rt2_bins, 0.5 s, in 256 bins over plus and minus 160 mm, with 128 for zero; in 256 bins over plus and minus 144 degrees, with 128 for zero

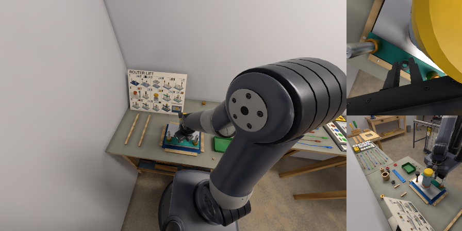R 331 160 89, 13 12 -98, 71 -70 0, 21. Base. Head 9 52. Camera 15 166 707, 61 9 -79, 15 -99 0

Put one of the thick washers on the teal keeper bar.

0 129 128 115 128 128 128 253 128 128 128 128 128
